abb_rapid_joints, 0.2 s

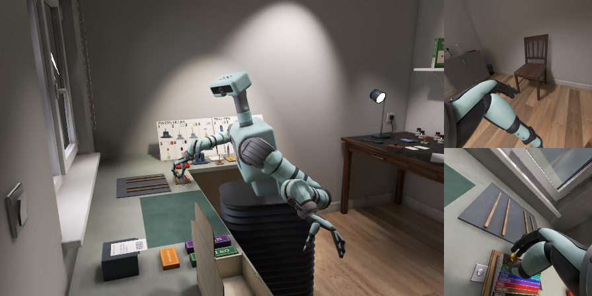R joints -5 76 0 136 55 -78 87, 409 -368 43, 6 1 -100, 97 -23 6, 20, tips 12 23 104, 20 55 105, 5 56 105. L joints -40 7 77 138 55 -118 147, -48 628 116, 23 52 -82, 91 -42 -2, 81, tips 13 10 103, 18 -89 104, 3 -90 105. Torso joints 170. Base. Camera 316 1463 649, -9 -97 -24, -100 9 -2
T_ROB_R: MoveAbsJ [-4.9,75.9,0.4,136.0,55.3,-77.9,87.1], vmax, fine, tool0;
T_ROB_R: g_MoveTo 19.8;
T_ROB_R: Set_thumb [12.2,23.2,104.2];
T_ROB_R: Set_index [20.4,55.0,105.2];
T_ROB_R: Set_middle [4.7,56.2,105.3];
T_ROB_L: MoveAbsJ [-40.1,6.9,76.7,138.0,54.7,-117.9,147.0], vmax, fine, tool0;
T_ROB_L: g_MoveTo 80.6;
T_ROB_L: Set_thumb [12.7,10.3,103.3];
T_ROB_L: Set_index [17.8,-89.0,104.3];
T_ROB_L: Set_middle [3.4,-89.5,105.2];
Set_torso [170.0];
Set_base [0.0,0.0,0.0];

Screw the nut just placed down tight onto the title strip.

T_ROB_R: MoveAbsJ [-10.7,80.2,4.4,133.1,57.2,-61.2,67.6], vmax, fine, tool0;
T_ROB_R: g_MoveTo 20.5;
T_ROB_R: Set_thumb [12.7,22.4,104.3];
T_ROB_R: Set_index [19.9,55.5,105.2];
T_ROB_R: Set_middle [5.7,56.3,105.3];
T_ROB_L: Set_thumb [12.7,10.2,103.3];
T_ROB_L: Set_middle [3.4,-89.4,105.3];
Set_base [0.0,0.1,0.0];
